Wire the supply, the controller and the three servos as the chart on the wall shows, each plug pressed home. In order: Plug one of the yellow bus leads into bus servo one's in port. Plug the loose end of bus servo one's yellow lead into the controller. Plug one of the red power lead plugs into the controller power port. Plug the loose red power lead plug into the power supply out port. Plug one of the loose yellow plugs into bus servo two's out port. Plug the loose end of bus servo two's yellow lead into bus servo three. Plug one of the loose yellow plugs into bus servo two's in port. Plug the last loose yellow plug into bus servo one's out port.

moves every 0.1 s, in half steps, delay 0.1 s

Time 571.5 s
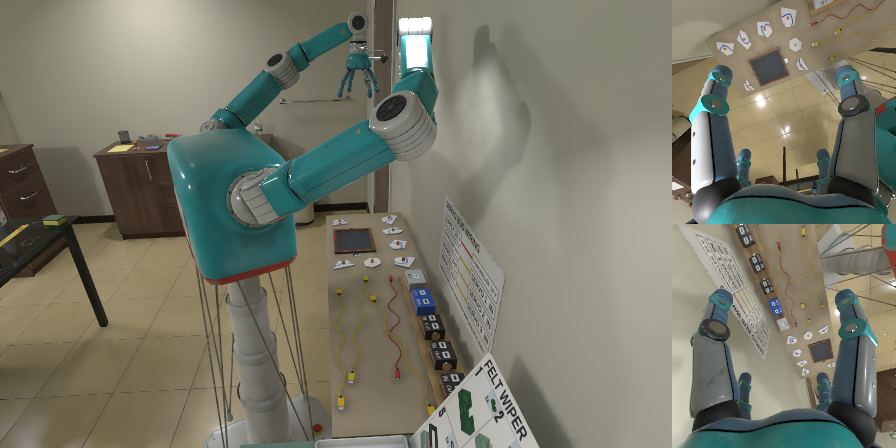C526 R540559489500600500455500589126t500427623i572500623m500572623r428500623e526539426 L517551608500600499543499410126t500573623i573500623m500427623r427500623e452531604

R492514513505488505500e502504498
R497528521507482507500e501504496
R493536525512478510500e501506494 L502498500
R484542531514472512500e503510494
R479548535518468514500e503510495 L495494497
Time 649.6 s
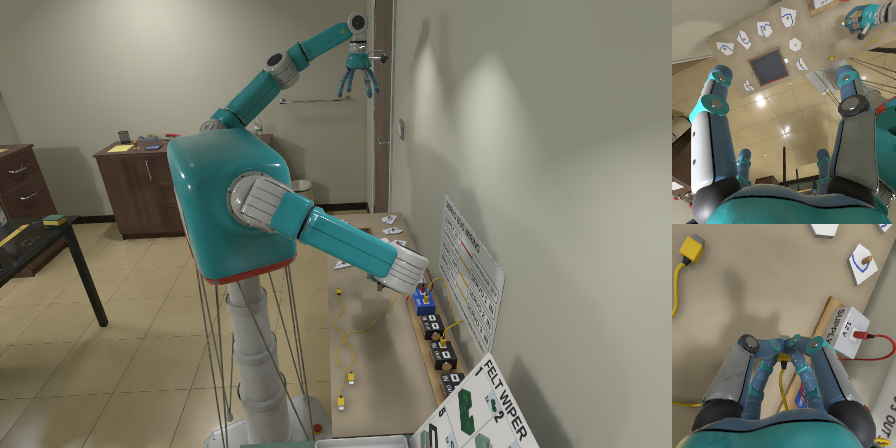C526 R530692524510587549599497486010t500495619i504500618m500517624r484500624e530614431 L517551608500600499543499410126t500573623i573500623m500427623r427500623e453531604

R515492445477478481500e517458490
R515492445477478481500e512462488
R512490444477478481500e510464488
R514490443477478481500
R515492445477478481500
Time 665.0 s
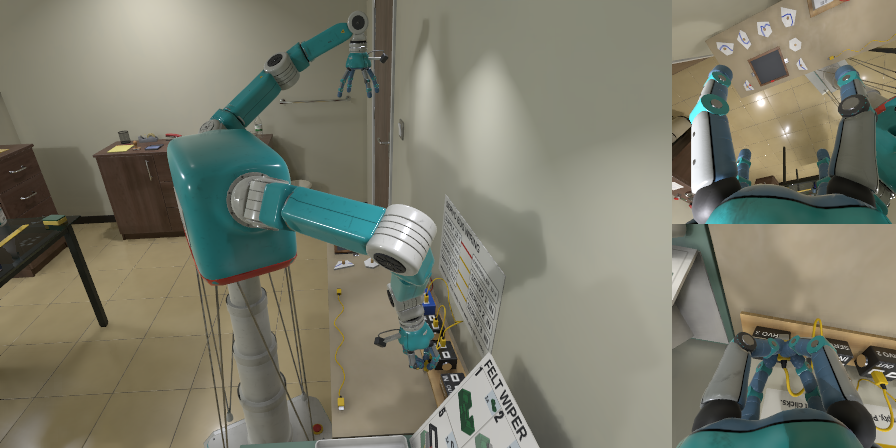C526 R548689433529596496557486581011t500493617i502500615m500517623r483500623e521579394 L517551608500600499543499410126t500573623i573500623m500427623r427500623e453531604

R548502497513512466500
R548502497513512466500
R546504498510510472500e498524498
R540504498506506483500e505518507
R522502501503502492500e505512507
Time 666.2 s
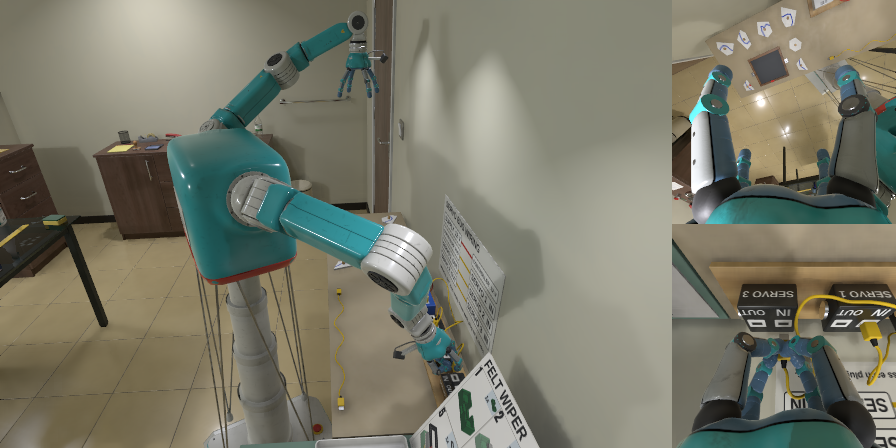C526 R562691433553585502557462573011t500493617i502500615m500517623r483500623e520586392 L517551608500600499543499410126t500573623i573500623m500427623r427500623e453531604

R500508498501502492500
R500512500501502492500
R500510500499500492500
R500508498499500494500
R500506498
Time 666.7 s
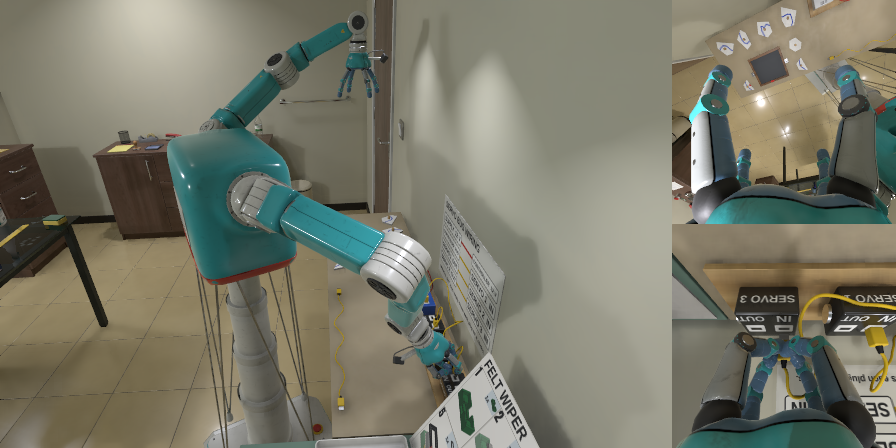C526 R563694433559581501555459572011t500493617i502500615m500517623r483500623e520591393 L517551608500600499543499410126t500573623i573500623m500427623r427500623e453531604

R500504500
R498502500
R498504500
R498510498
R498514498
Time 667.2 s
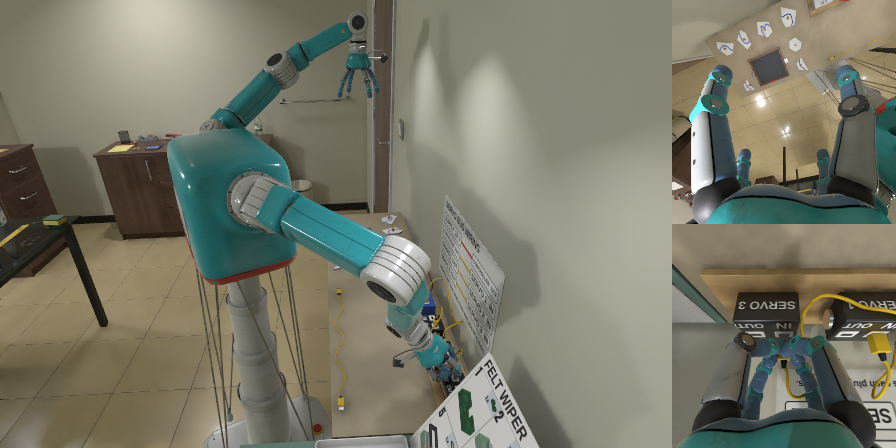C526 R563696433559581501555458572011t500493617i502500615m500517623r483500623e520593393 L517551608500600499543499410126t500573623i573500623m500427623r427500623e453531604

R498516498
R498518498
R498520498
hold
hold
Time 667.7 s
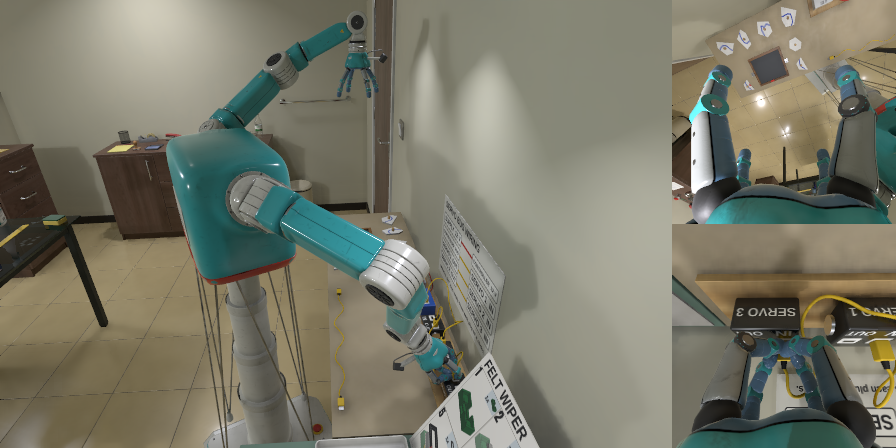C526 R563698433560580501555458572011t500493617i502500615m500517622r483500623e520595394 L516551608500600499543499410126t500573623i573500623m500427623r427500623e453531604

R498508498
R498500498
R498496498
R498494498
hold
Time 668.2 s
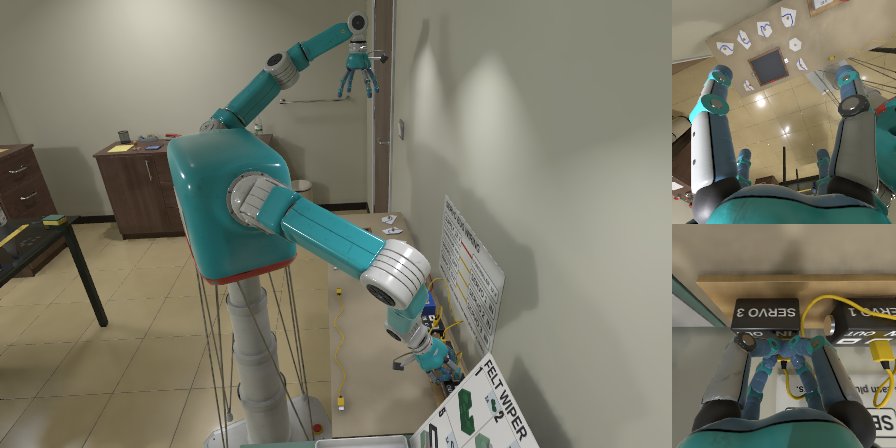C526 R563698433559581501555458572011t500493617i502500615m500517623r483500623e520594394 L517551608500600499543499410126t500573623i573500623m500427623r427500623e453531604

hold
hold
hold
hold
hold
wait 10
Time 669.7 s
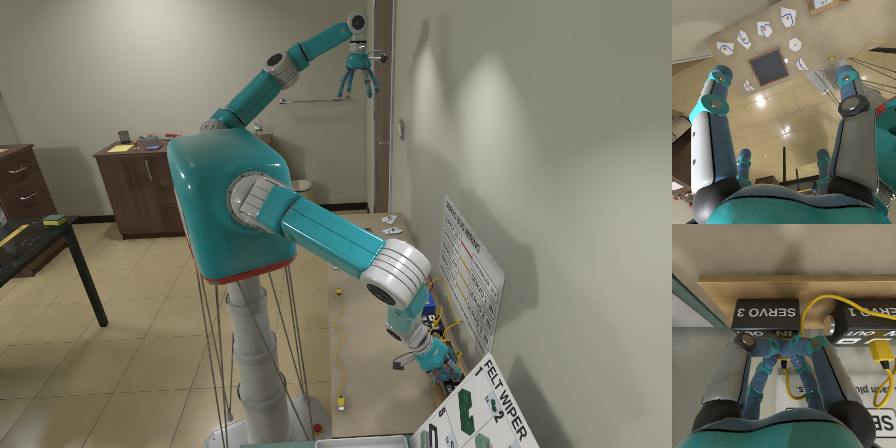C526 R563698433559581501555459572011t500493617i502500615m500517623r483500623e520594394 L517551608500600499543499410126t500573623i573500623m500427623r427500623e453531604

hold
R498498498t500514490i484500486m500465472r536500471
Rt500505496i494500495m500475483r526500482
Rt500492503i511500505m500494496r506500496
Rt500484505i521500508m500506500r494500500
R498496500t500485505i520500508m500507501r493500501
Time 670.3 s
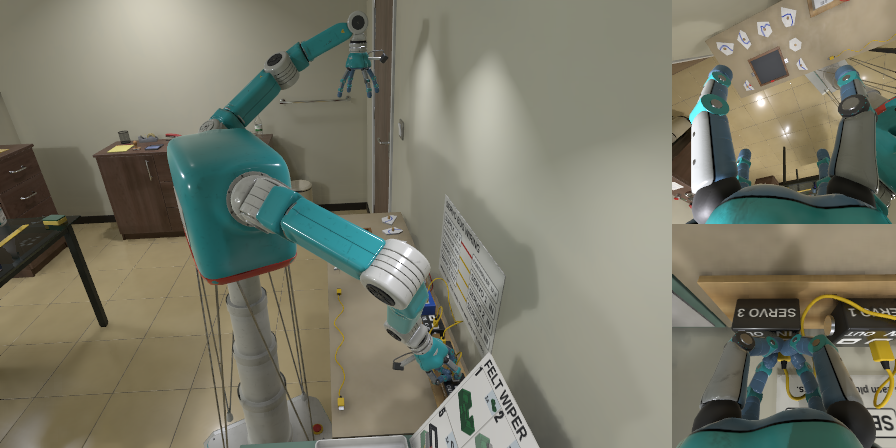C526 R563698433559581501555459572019t500487620i509500618m500519622r482500622e520594394 L517551608500600499543499410126t500573623i573500623m500427623r427500623e453531604

R498492500m500507501r492500501
R494492499t500490504i509500503
R488492500t500491503i507500502m500501500r498500500
R476488501i506500501r501500500
R466480501t500493502
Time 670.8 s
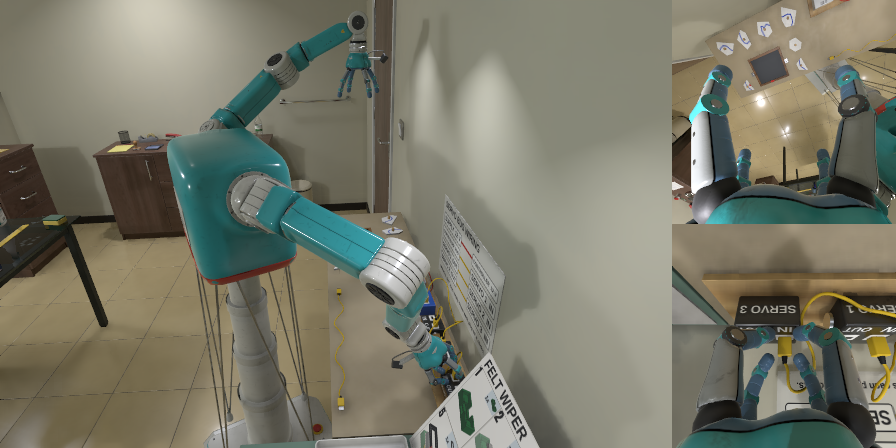C526 R560696433559581501556459572037t500475623i524500624m500525623r475500623e519593392 L517551608500600499543499410126t500573623i573500623m500427623r427500623e453531604

R460470500t500497501i500500499
R456464500498498502500t500499500i501500500m500502500r498500500
R458472500491492509500t500501499i501500500e499472496
R462484501482484517500
R466490501479480521500t500501499
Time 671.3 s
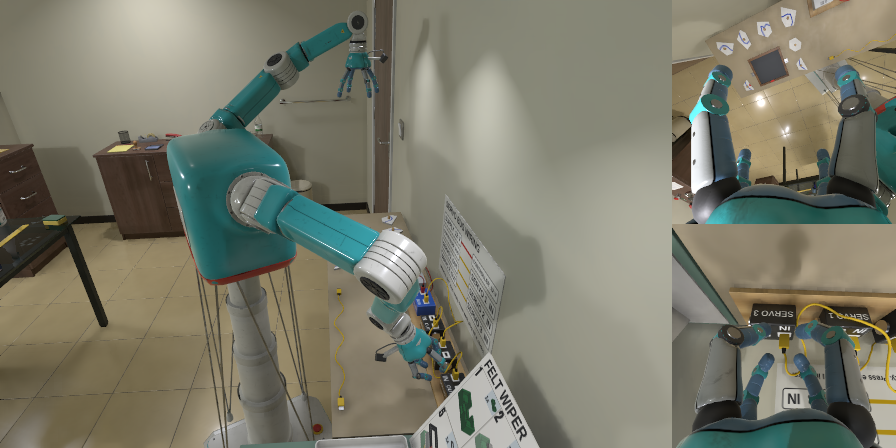C526 R549690433553585499553468578040t500473624i526500623m500526623r474500623e518586390 L517551608500600499543499410126t500573623i573500623m500427623r427500623e453531604

R464490499479480523500
R464490499477480523500
R464492501477478521500
R464492503479478523500
R466492501479480523500
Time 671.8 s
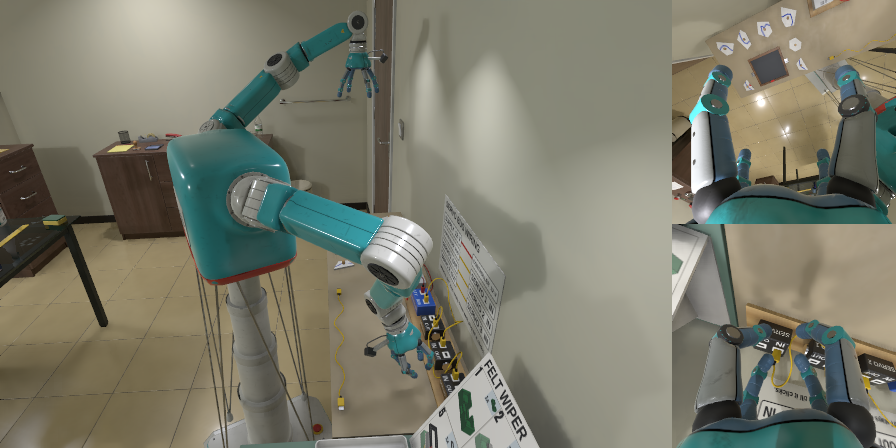C526 R539689432536593489540496592040t500473623i526500623m500527623r474500623e521582393 L517551608500600499543499410126t500573623i573500623m500427623r427500623e453531604

R466492501477480521500
R464492501477480521500
R464494501477480523500
R464494501479480523500e525498535
R464494503479480521500
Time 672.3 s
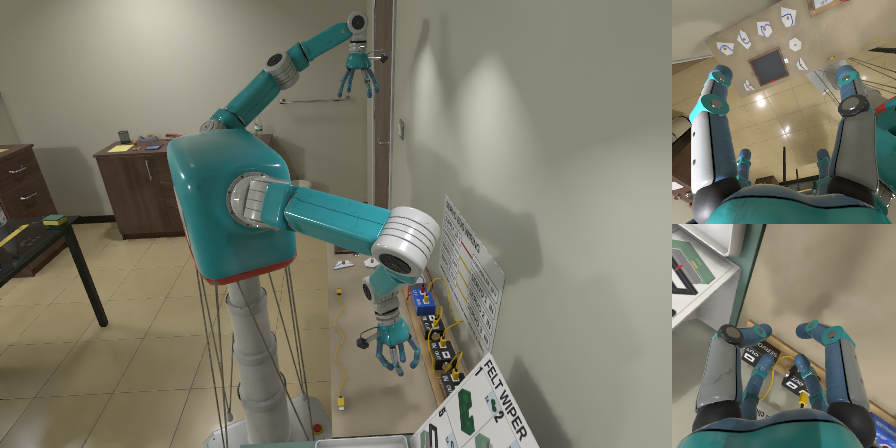C526 R529688432520594474519522596040t500473623i526500623m500527623r474500623e526581400 L517551608500600499543499410126t500573623i573500623m500427623r427500623e453531604

R464494503477480521500
R462496501477480521500
R464496501479480521500
R464498501479480523500
R462498503477480523500
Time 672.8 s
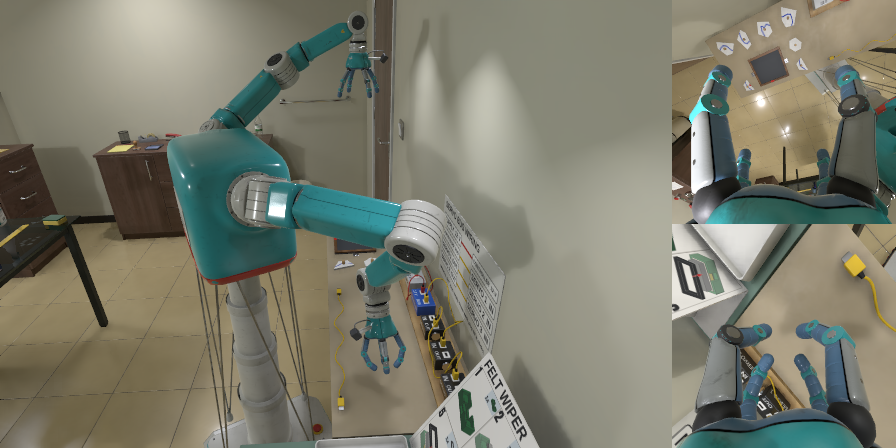C526 R520687432508590457494544590040t500473623i526500623m500527623r474500623e532584411 L517551608500600499543499410126t500573623i573500623m500427623r427500623e453531604

R462498505477480521500
R464498503479480521500
R464500503479480521500
R462500503477480521500
R462500503477478523500
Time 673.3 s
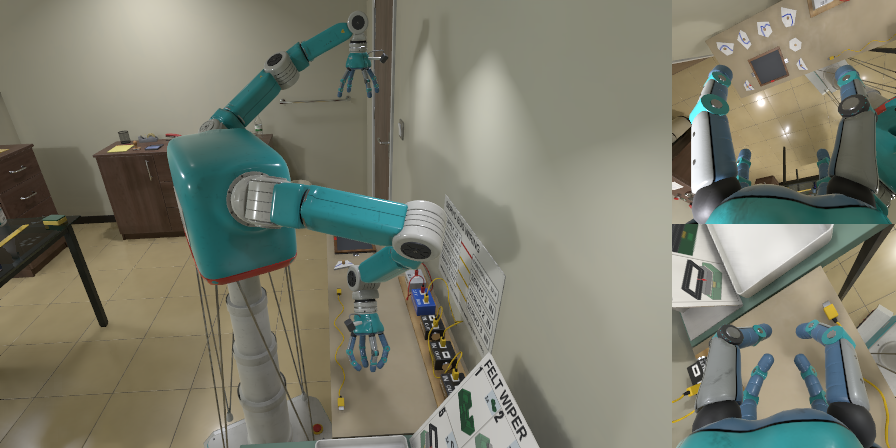C526 R510687432501579439468558575040t500473623i526500623m500527623r474500623e536591425 L517551608500600499543499410126t500573623i573500623m500427623r427500623e453531604

R462502503479480523500
R462504501479480521500
R462506501477480521500
R464506501477480521500e496542559
R464508501479480521500
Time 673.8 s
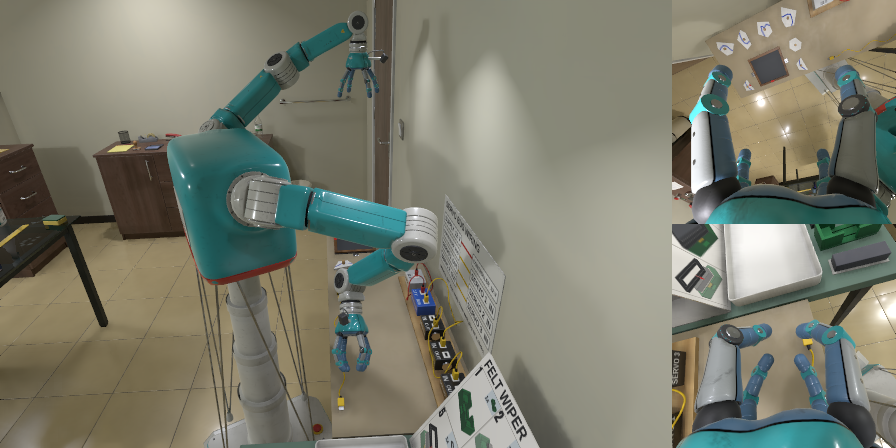C526 R500689432500564423442563553040t500473623i526500623m500527623r474500623e536601440 L517551608500600499543499410126t500573623i573500623m500427623r427500623e453531604

R465514499479480521500
R467520497481482521500
R475526491488488512500
R484530490e483538496
R491520493500500500500
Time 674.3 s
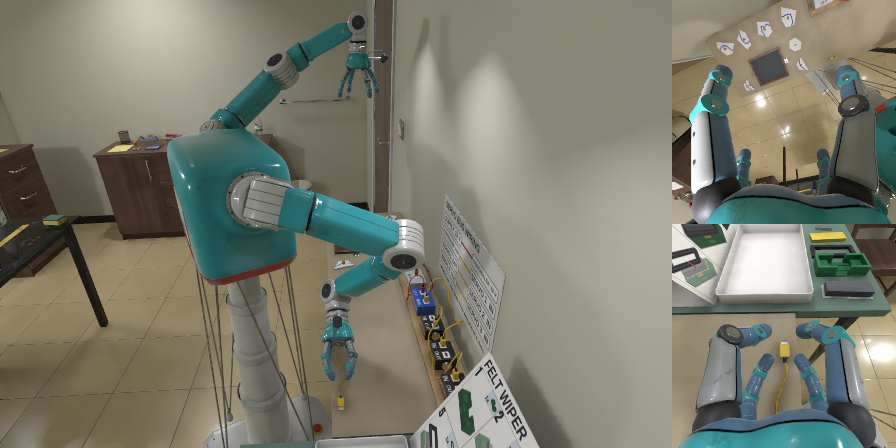C526 R493694431503553415428560535040t500473623i526500623m500527623r474500623e532612448 L517551608500600499543499410126t500573623i573500623m500427623r427500623e453531604

hold
hold
hold
hold
R500496498
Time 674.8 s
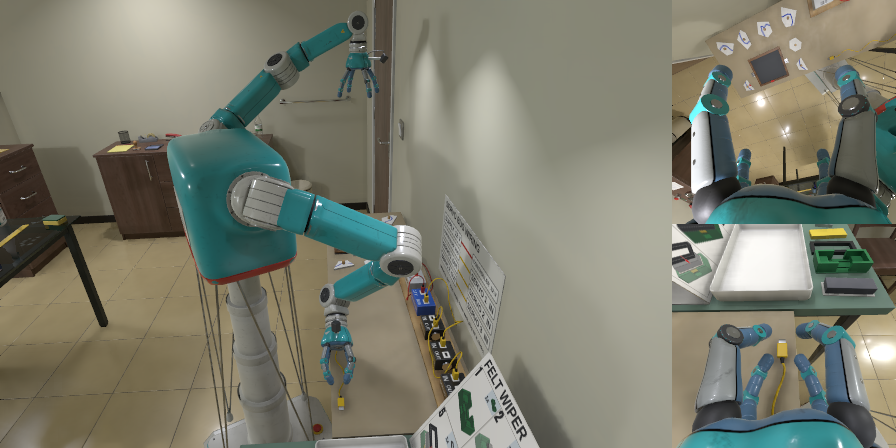C526 R493696431502553415428560536040t500473623i526500623m500527623r474500623e531615446 L517551608500600499543499410126t500573623i573500623m500427623r427500623e453531604

hold
hold
R501512490
R501526480e489522477
R501532478e485530466
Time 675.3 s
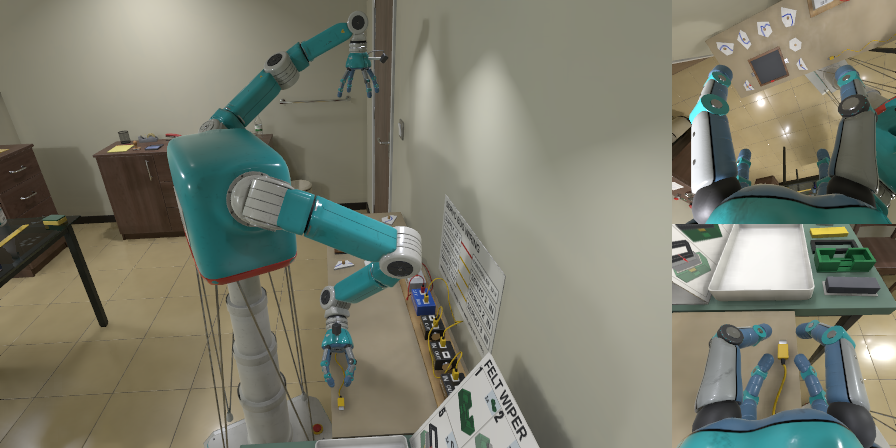C526 R493698429502553415428560536040t500473623i526500623m500527623r474500623e531615446 L517551608500600499543499410126t500573623i573500623m500427623r427500623e453531604

R501530482e486526476
R502526488500498500500
R501522492
R497518496
R498516498
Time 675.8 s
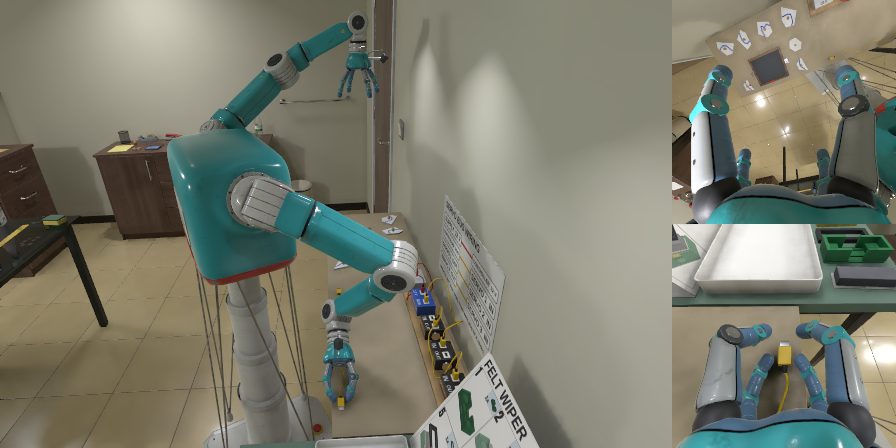C526 R494706425503553415428560535040t500473623i526500623m500527623r474500623e527622441 L517551608500600499543499410126t500573623i573500623m500427623r427500623e453531604

hold
hold
hold
R500504498t500504500i495500500m500497501r503500501
Rt500512500i488500500m500489501r511500501
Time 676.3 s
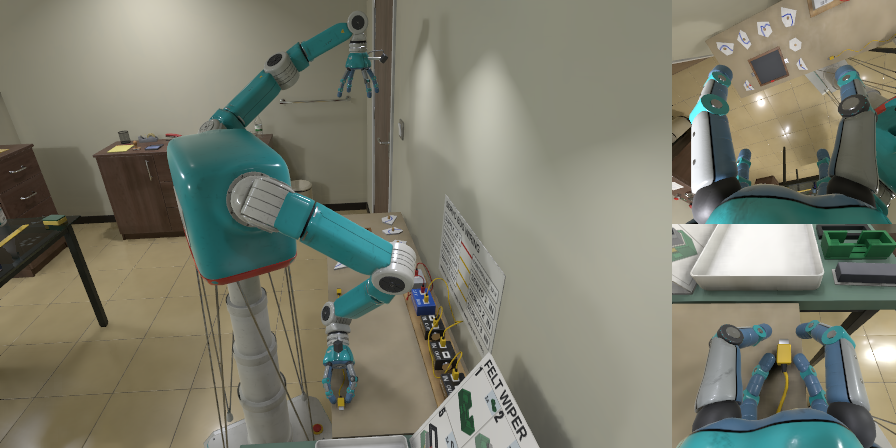C526 R493708426503553415428560535038t500474623i526500623m500525623r477500623e527623441 L517551608500600499543499410126t500573623i573500623m500427623r427500623e453531604

Rt500512500i487500500r511500500
Rt500512500i487500500m500487500r511500500
Rt500501498i496500497m500495496r506500496
Rt500507494i486500490m500482488r519500488
Rt500515488i477500480m500470477r531500477
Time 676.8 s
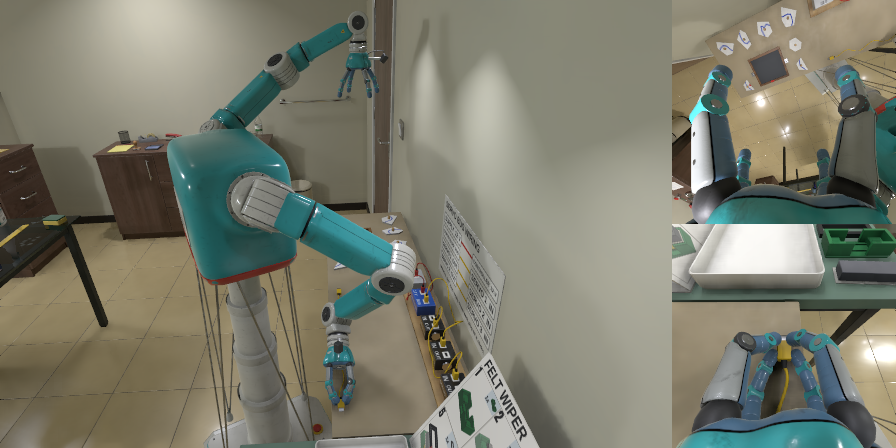C526 R494709425503553415428560535018t500487621i511500621m500518623r482500624e526623441 L517551608500600499543499410126t500573623i573500623m500427623r427500623e453531604

Rt500520485i472500476m500464471r537500470 L498496498
Rt500515489i480500483m500464471r537500470
Ri484500486m500464470r537500469
R500496500t500513491i487500489m500465473r536500472
R500478502502502498500t500511492i488500491m500467475r534500474
R503454504503504495500t500514490i486500488m500464471r537500470
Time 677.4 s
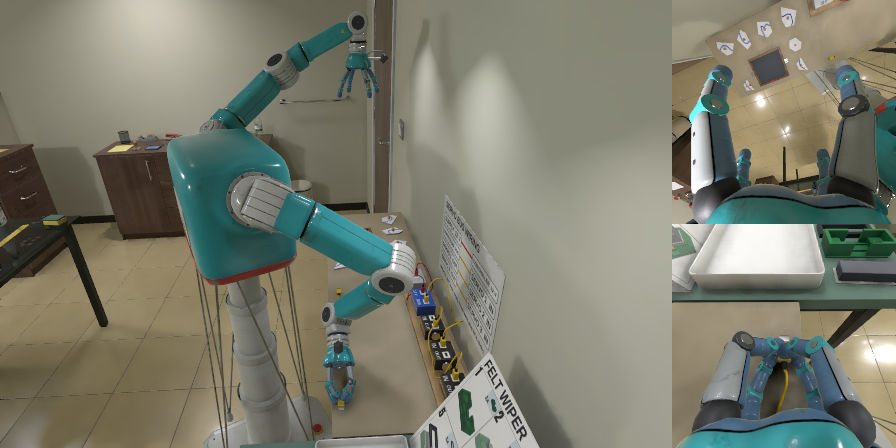C526 R494708426503553415428560535012t500492617i500500613m500517623r483500623e527622441 L517551608500600499543499410126t500573623i573500623m500427623r427500623e453531604

R510442511511510490500i485500487
R517444520518518483500m500463470r537500469
R525454531521522479500
R532464538521522479500
R534476544521522479500
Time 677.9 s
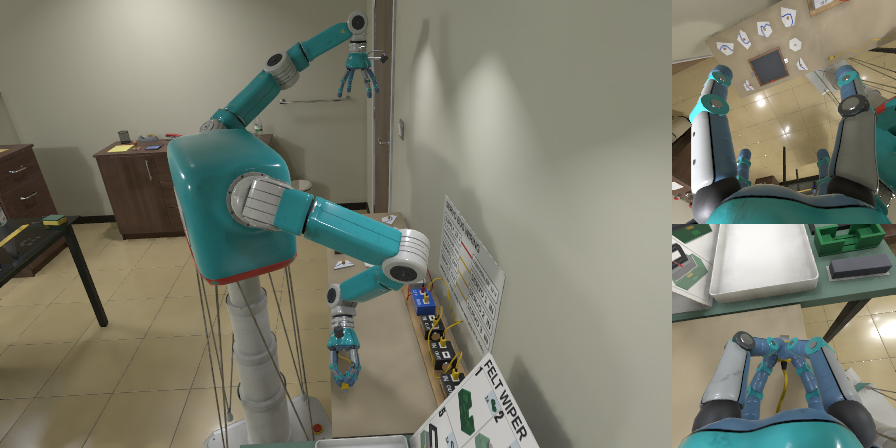C526 R497696430500563423440562551012t500492617i499500613m500517623r483500623e533610435 L517551608500600499543499410126t500573623i573500623m500427623r427500623e453531604

R537486547521522479500
R539490547523522477500
R537490545523522477500
R537490545521522479500
R537490547521522479500
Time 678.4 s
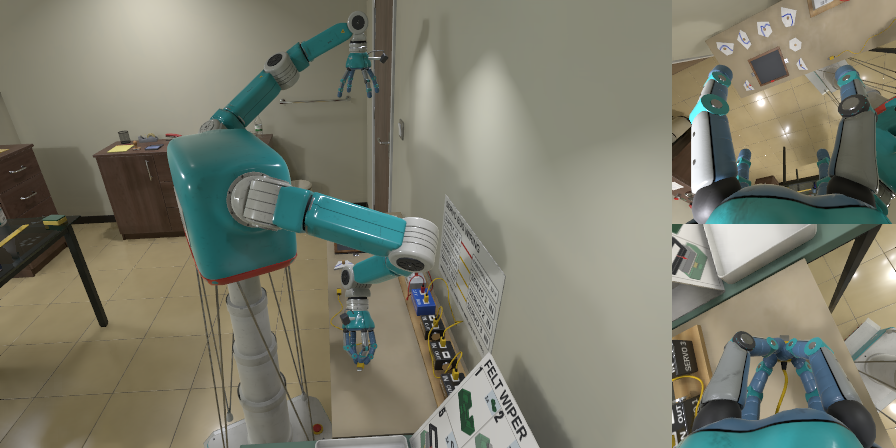C526 R508693445500580440468557576012t500492617i498500613m500517623r483500623e535601430 L517551608500600499543499410126t500573623i573500623m500427623r427500623e453531604

R539490547523522479500
R537492547523522479500
R537492545523522477500e502488498
R537490545523522477500e502488498
R537490547521522479500e502492498
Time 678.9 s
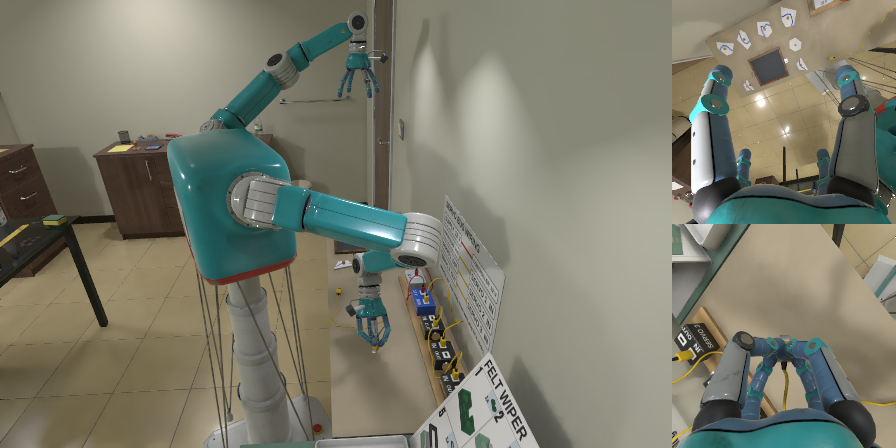C526 R518692457505589456494545589012t500492617i498500613m500517623r483500623e536597429 L517551608500600499543499410126t500573623i573500623m500427623r427500623e453531604

R537492545521522479500e500498500
R537492545523522479500
R535490546523522479500
R535490546523522477500
R535492548523522477500
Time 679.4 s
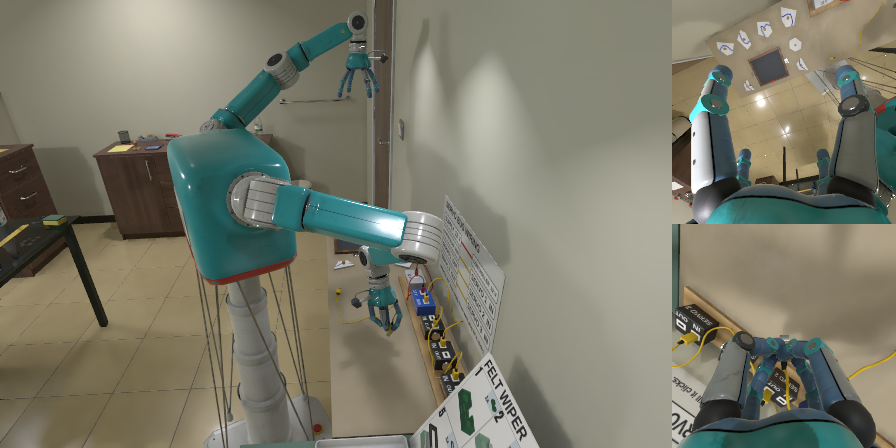C526 R528690470516595473520523595012t500492617i498500613m500517623r483500623e536597428 L517551608500600499543499410126t500573623i573500623m500427623r427500623e453531604

R537492547521522479500
R539492545521522479500
R540494541523520477500
R543496536523520477500
R549496531523522479500e499510504
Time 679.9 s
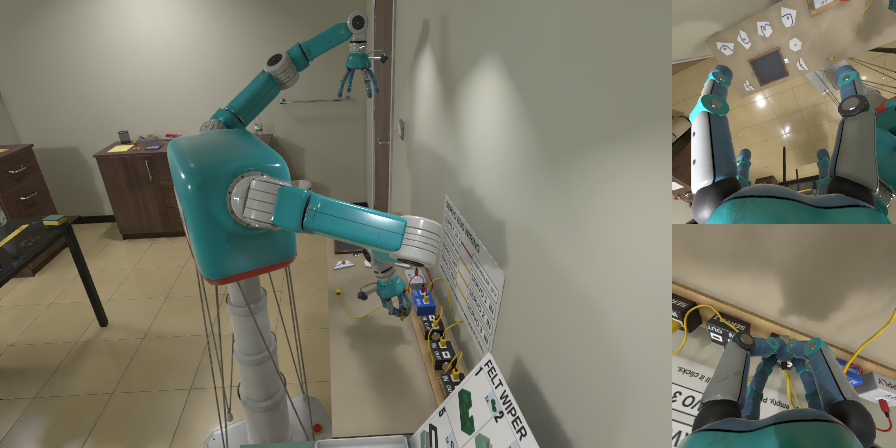C526 R540689485533594490543494590012t500492617i498500613m500517623r483500623e535601430 L517551608500600499543499410126t500573623i573500623m500427623r427500623e453531604

R552500523523522479500
R555504515521522477500
R555506506521520479500
R551504503518516483500
R544502500510510488500
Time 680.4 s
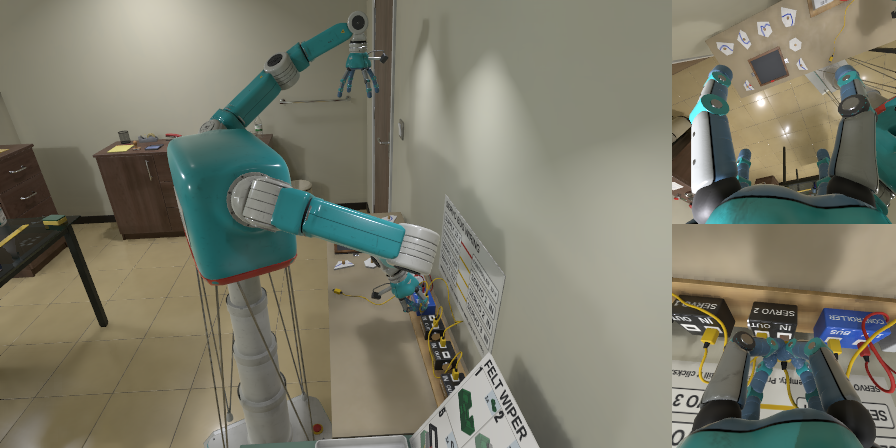C526 R555691490550587501557467576012t500492617i498500613m500517623r483500623e534605429 L517551608500600499543499410126t500573623i573500623m500427623r427500623e453531604

R524502501
R508498499502502498500
hold
hold
hold
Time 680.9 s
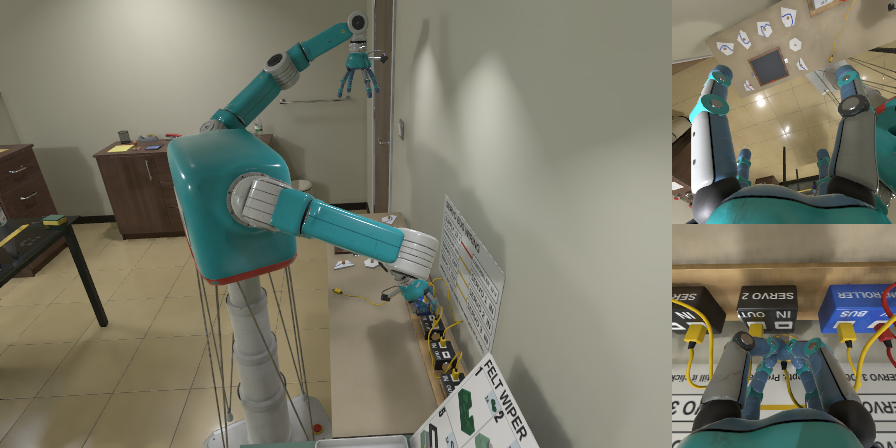C526 R560691491553585502558462572012t500492617i498500613m500517623r483500623e533606429 L517551608500600499543499410126t500573623i573500623m500427623r427500623e453531604

hold
hold
R500506498497498494500
R500516498494498489500
R498516498
R498508500499500496500
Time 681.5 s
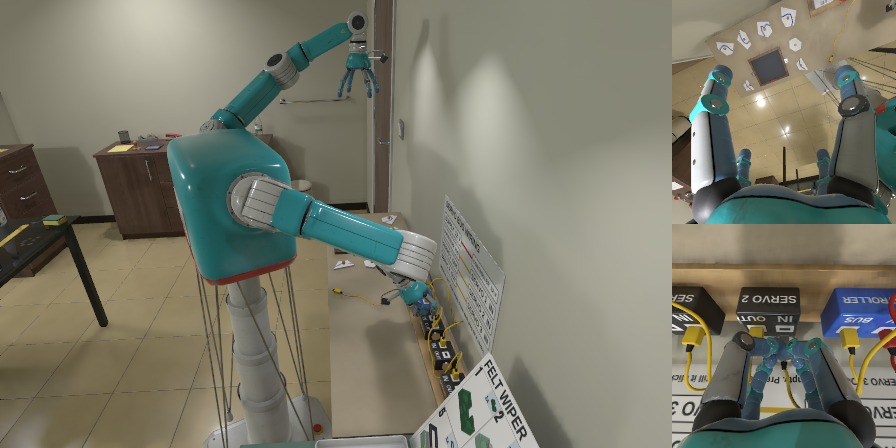C526 R561694490557582500556461574012t500492617i498500613m500517623r483500623e533608430 L517551608500600499543499410126t500573623i573500623m500427623r427500623e453531604

R498504500
R498502498
R498504498
R498510500e499504506
R498514500e499504508
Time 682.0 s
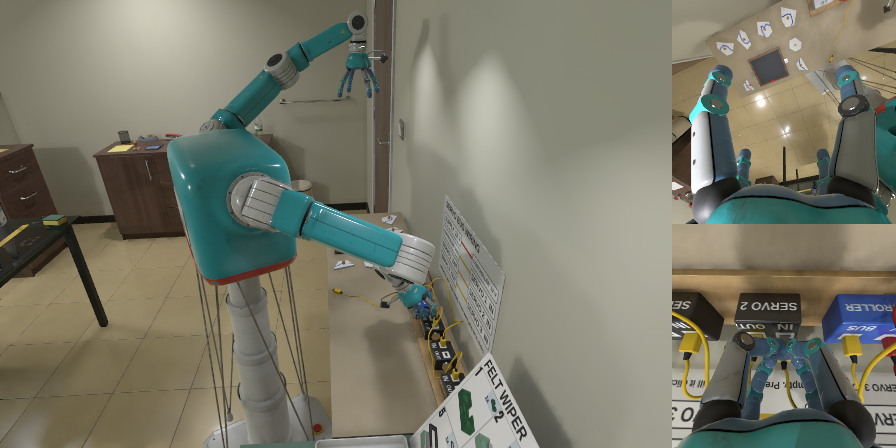C526 R561697490558581500555460573012t500492617i498500613m500517623r483500623e532610431 L517551608500600499543499410126t500573623i573500623m500427623r427500623e453531604

R496516499
R496518499
R498520498
hold
hold
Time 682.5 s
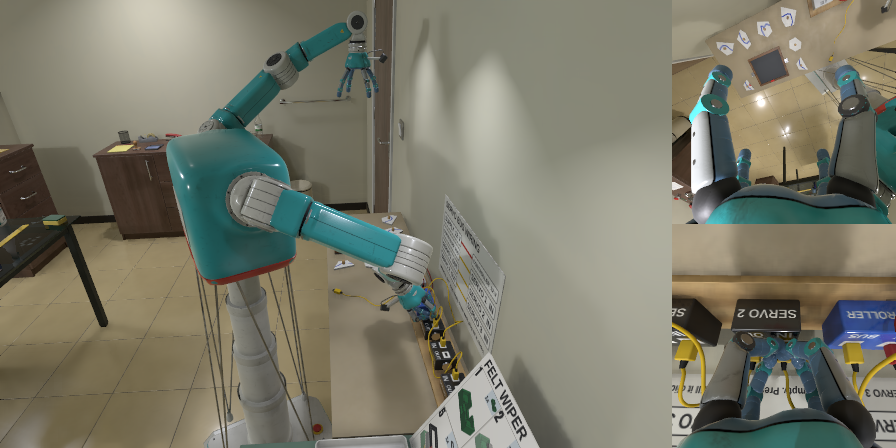C526 R561698491559581501555459573012t500492617i498500613m500517622r483500623e532612432 L516551608500600499543499410126t500573623i573500623m500427623r427500623e453531604

R498506498
R498500498
R498496498
R498494498
hold
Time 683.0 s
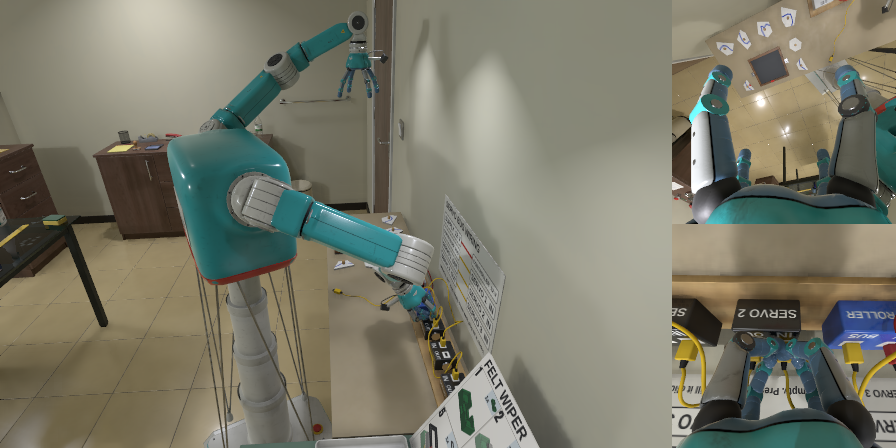C526 R561698490558581501555460574012t500492617i498500613m500518623r483500623e532611432 L517551608500600499543499410126t500573623i573500623m500427623r427500623e453531604

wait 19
R498496498t500512491i490500491m500466474r534500473
R498498498t500502498i503500501m500480487r520500487
Rt500489504i520500509m500499498r501500498
R498496498t500484505i526500510m500506500r493500500
R498494498t500486505i523500509m500507501r492500501
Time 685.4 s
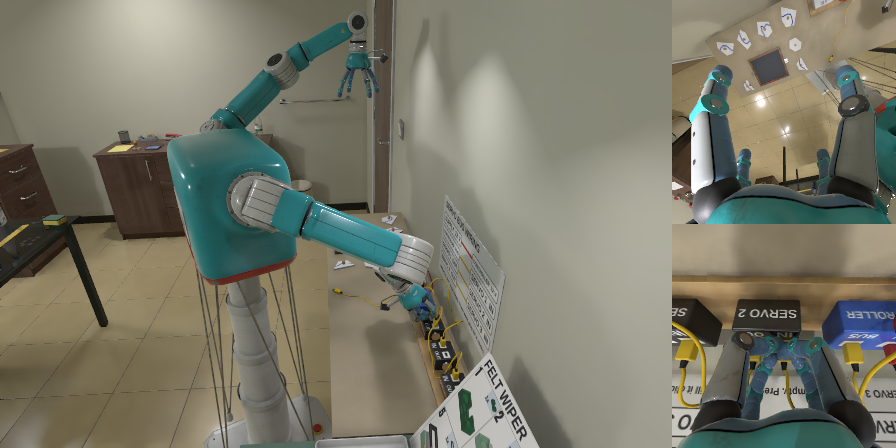C526 R561698490558582501555461574018t500488619i505500617m500519622r482500622e532611432 L517551608500600499543499410126t500573623i573500623m500427623r427500623e453531604

R498494498t500488505m500506501r492500501
R492496499t500490504i509500503m500503501r496500501
R486494498t500490503i508500502m500501500r499500500
R475488497t500490503i508500502m500499500r501500500
R465480499
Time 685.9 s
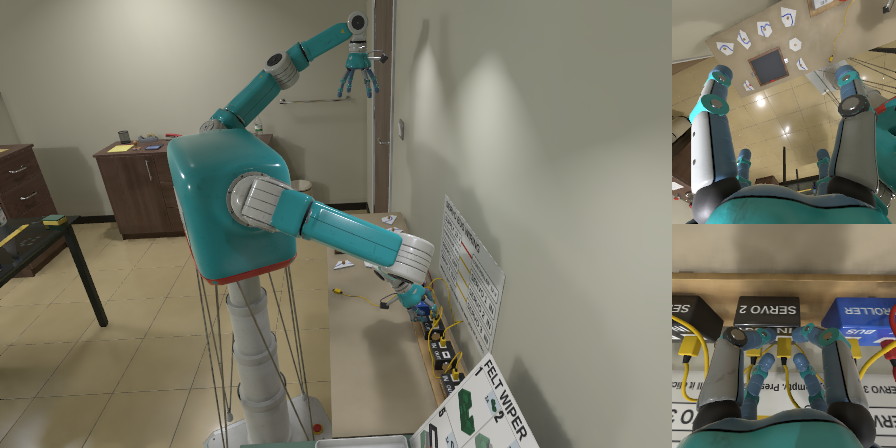C526 R559696490558581500555460574035t500477623i523500623m500525623r475500623e532610431 L517551608500600499543499410126t500573623i573500623m500427623r427500623e453531604

R458470500t500497501i501500500
R454464502500500502500t500500499i501500500m500502500r498500500
R458470514504504514500t500502499i500500499e506484503
R461482528508508527500t500502499
R463488538511510533500
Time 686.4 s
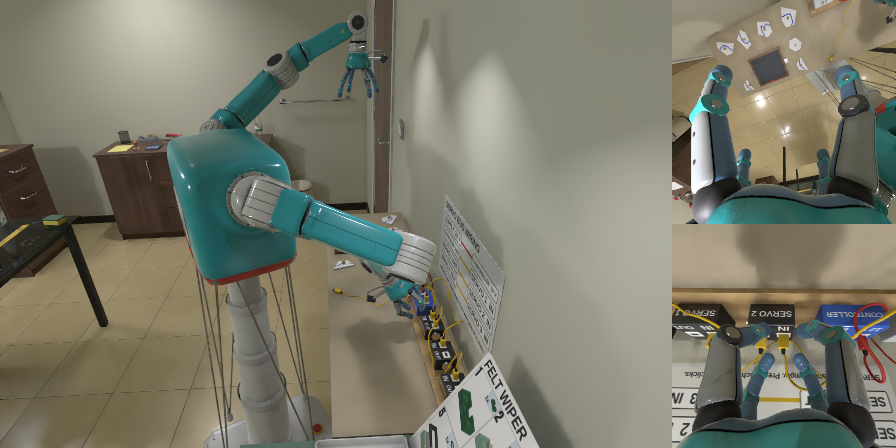C526 R548690492552585501559463572040t500472624i527500623m500525623r474500623e533607430 L517551608500600499543499410126t500573623i573500623m500427623r427500623e453531604

R461490538511510535500
R461488536511510535500
R461488538511512535500
R463490538511512535500
R463492538511510535500
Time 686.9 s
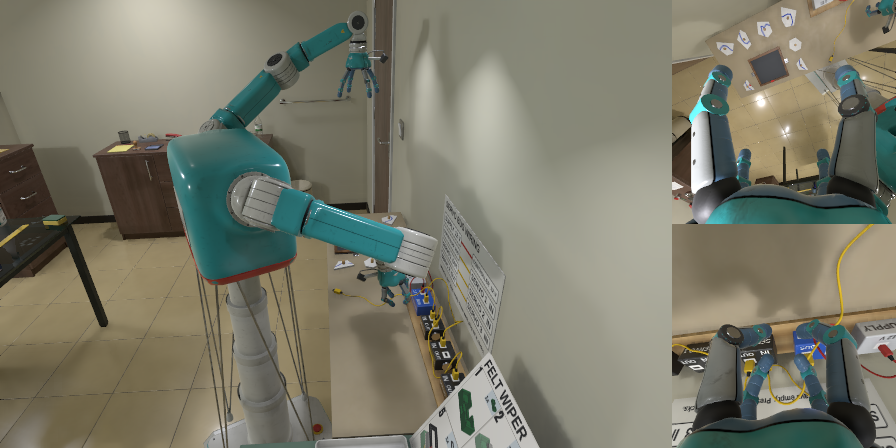C526 R538688501525597505574477563040t500473623i527500623m500526623r474500623e534607432 L517551608500600499543499410126t500573623i573500623m500427623r427500623e453531604

R463492536511510535500
R463492536511510535500e500506512
R461492536511510535500
R461494536511512535500
R461496536511512535500
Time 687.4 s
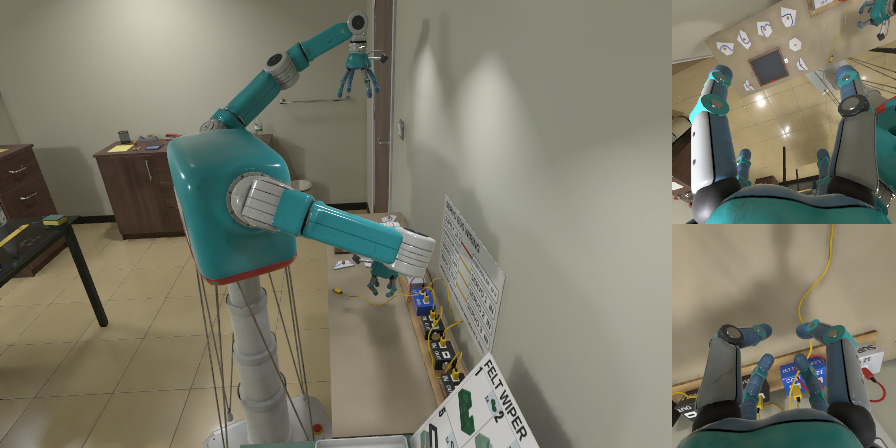C526 R527687511493599513584499554040t500473623i527500623m500526623r474500623e533609436 L517551608500600499543499410126t500573623i573500623m500427623r427500623e453531604

R461496536511510535500
R463498536511510535500
R463500536511510535500
R463500536513510535500
R461500536513512535500
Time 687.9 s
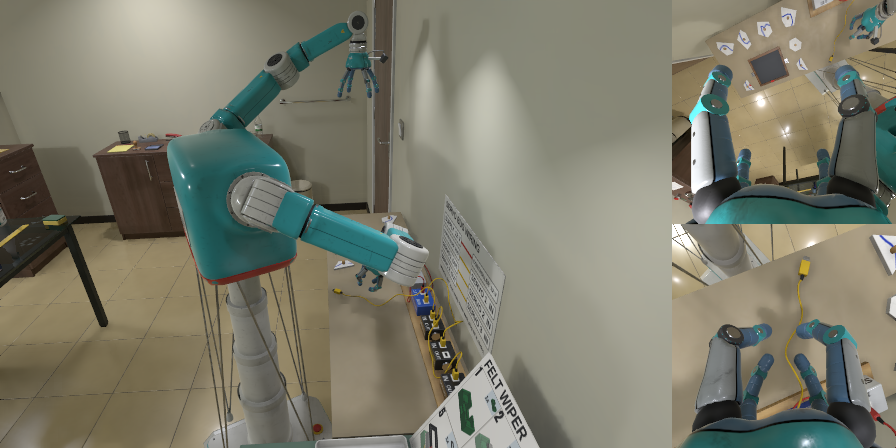C526 R516687521463590524586523546040t500473623i527500623m500526623r474500623e530617439 L517551608500600499543499410126t500573623i573500623m500427623r427500623e453531604

R461502536511512535500
R461506536511510535500
R461508536511510535500
R460512534511510533500
R462518532511512533500
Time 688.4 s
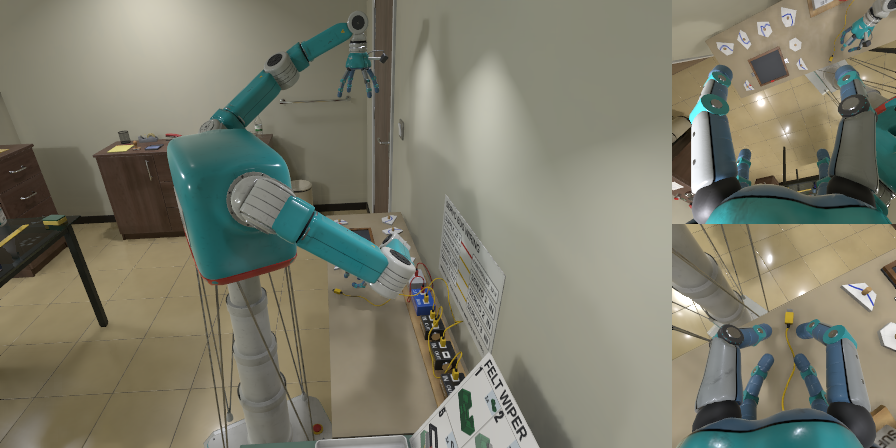C526 R505688532439570537578547541040t500473623i527500623m500526623r474500623e523628444 L517551608500600499543499410126t500573623i573500623m500427623r427500623e453531604

R464522529510510531500
R469528523507506519500
R478528517
R489518508
hold
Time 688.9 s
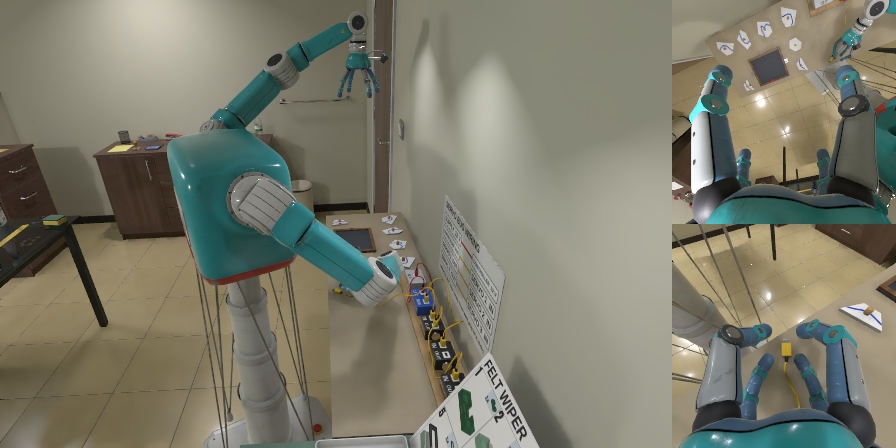C526 R496695539428552546569560540040t500473623i527500623m500526623r474500623e514638451 L517551608500600499543499410126t500573623i573500623m500427623r427500623e453531604

R498498498
hold
hold
hold
R491512505
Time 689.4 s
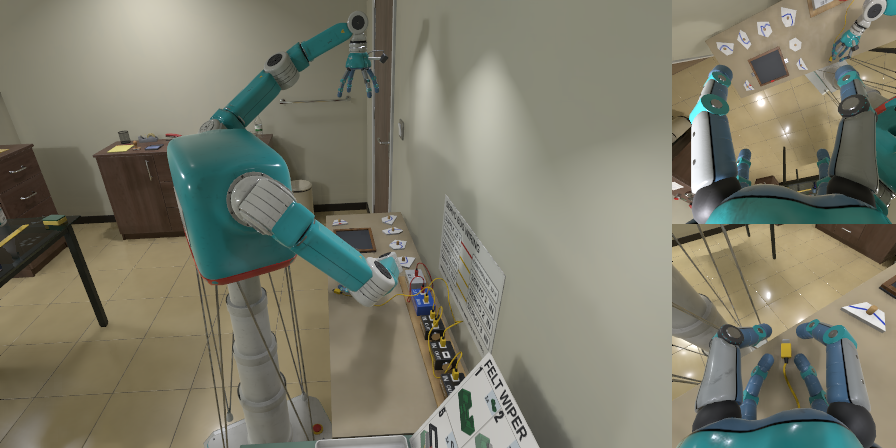C526 R496696539428553546570560540040t500473623i527500623m500526623r474500623e514639451 L517551608500600499543499410126t500573623i573500623m500427623r427500623e453531604

R484526512498500500500
R482532513
R485530510
R489526508
R495522505
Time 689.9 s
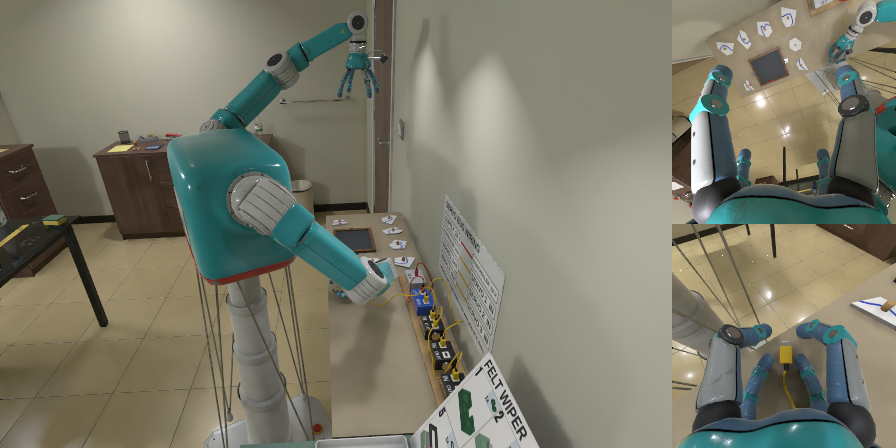C526 R492704542428553545569561539040t500473623i527500623m500526623r474500623e510641456 L517551608500600499543499410126t500573623i573500623m500427623r427500623e453531604

R496520501
R496514501
R498506498m500501500
hold
R498506498500498500500m500503501
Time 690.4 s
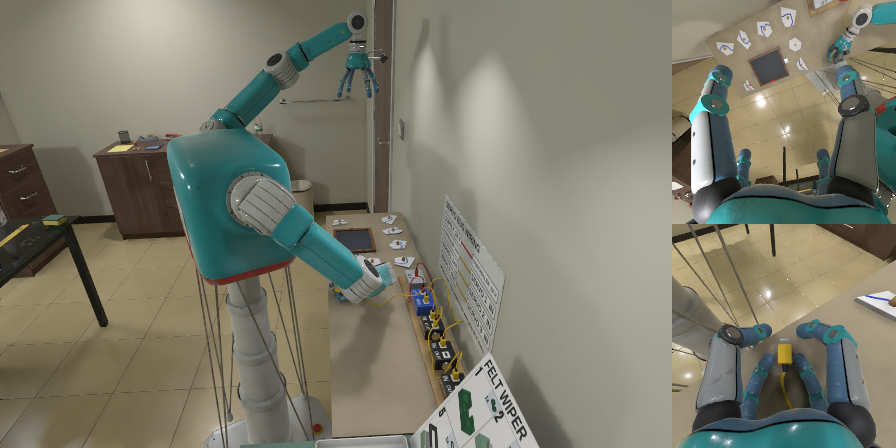C526 R492707543429553546570560539038t500473623i527500623m500524622r475500623e507642460 L517551608500600499543499410126t500573623i573500623m500427623r427500623e453531604

Rm500504501r498500501
Rr496500501
Rt500504500i497500500m500499501r502500501
Rt500512500i489500501m500491501r511500501
R497506496t500512500m500490501
R495504497t500512500i488500500m500489500r511500500
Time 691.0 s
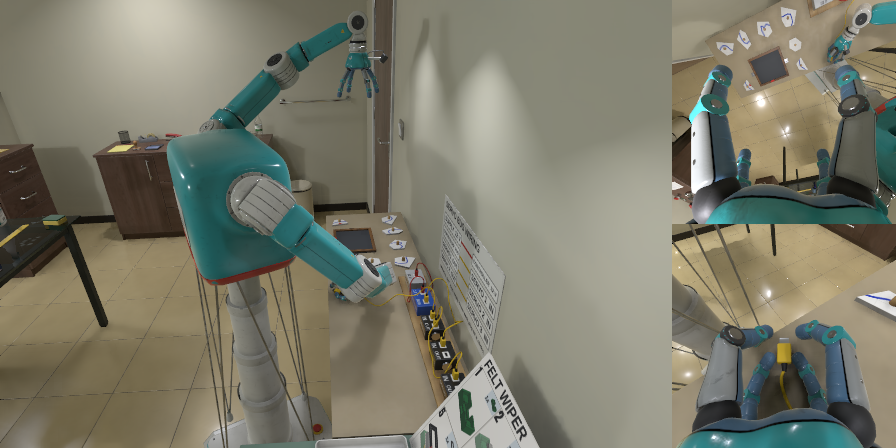C526 R492708543428553545570560540030t500477623i524500623m500521623r479500623e507642460 L517551608500600499543499410126t500573623i573500623m500427623r427500623e453531604

Rt500506500i493500500m500503500r499500499
Rt500505500i494500500
Rt500502499i497500498m500492497r509500496
Rt500508495i488500493m500482493r519500492
Rt500514490i479500485m500472485r530500484
